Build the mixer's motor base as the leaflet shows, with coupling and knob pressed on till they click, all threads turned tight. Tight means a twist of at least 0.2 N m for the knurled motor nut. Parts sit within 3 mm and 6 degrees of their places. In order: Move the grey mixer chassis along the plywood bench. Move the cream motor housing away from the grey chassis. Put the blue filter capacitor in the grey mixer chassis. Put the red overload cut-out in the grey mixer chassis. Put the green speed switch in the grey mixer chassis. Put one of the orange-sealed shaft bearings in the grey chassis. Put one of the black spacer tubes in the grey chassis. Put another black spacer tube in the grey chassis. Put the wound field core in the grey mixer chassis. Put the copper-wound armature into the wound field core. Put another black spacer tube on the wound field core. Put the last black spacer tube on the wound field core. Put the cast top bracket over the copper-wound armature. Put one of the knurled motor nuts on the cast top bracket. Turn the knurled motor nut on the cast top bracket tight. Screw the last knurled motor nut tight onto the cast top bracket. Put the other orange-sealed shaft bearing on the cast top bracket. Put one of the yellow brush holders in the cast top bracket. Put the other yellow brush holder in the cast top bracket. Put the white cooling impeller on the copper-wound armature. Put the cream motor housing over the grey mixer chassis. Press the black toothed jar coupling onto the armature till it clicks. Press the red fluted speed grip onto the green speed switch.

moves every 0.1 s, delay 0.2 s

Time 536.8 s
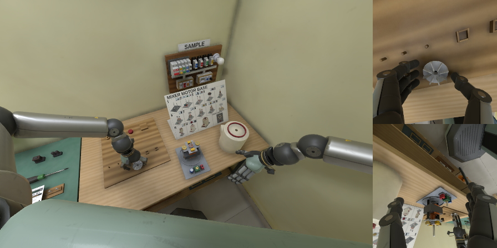C551 R557657311455588517464500407126t500424645i523574647m500574647r477574646e638557254 L427681321498600499600502508065t500543645i523460647m500460646r477460646e373563299 E507551

Lt500495500i500505500m500505500r500505500
Lt500495500i500505500m500505500r500505500
Lt500495500i500505500m500505500r500505500
Lt500495500i500505500m500505500r500505500
Lt500495500i500505500m500505500r500505500
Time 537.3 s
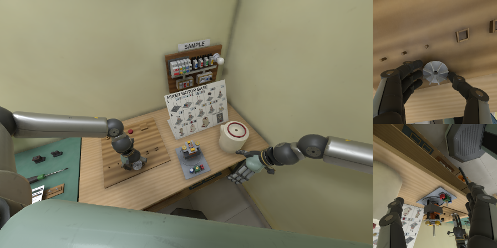C551 R557657311455588517464500407126t500424645i523574647m500574647r477574646e638557254 L427681321498600499600502508051t500536645i523468647m500467646r477467646e373563299 E507551

Lt500495500i500505500m500505500r500505500
Lt500495500i500505500m500505500r500505500
Lt500494500i500505500m500505500r500505500
Lt500498500i500505500m500501500r500505500
Lt500500499i500505500m500499500r500505500
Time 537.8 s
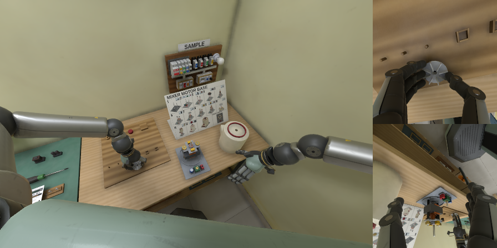C551 R557657311455588517464500407126t500424645i523574647m500574647r477574646e638557254 L427681321498600499600502508038t500530645i523475647m500474647r477475646e373563299 E507551

Lt500501500i500505500r500505500
L500500499i500505500r500505500
Li500505500r500505500
Li500501500r500505500
Lt500496499i500502499m500502499r500501499
